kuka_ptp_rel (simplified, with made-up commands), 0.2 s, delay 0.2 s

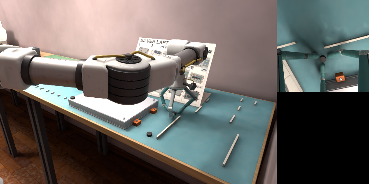R joints 84 67 -75 67 -96 91 47, 590 -520 -18, 0 0 -100, -67 74 0, 30, tips 0 -21 168, 18 11 168, -19 11 168. Torso joints 265. Base. Camera -113 -816 418, 76 52 -39, 56 -83 -1

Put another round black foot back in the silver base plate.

GRIP(26.1)
SET_thumb({thumb_x 0.0, thumb_y 3.4, thumb_z -0.6})
SET_index({index_x -2.9, index_y -2.0, index_z -0.1})
SET_middle({middle_x 2.9, middle_y -2.0, middle_z -0.1})
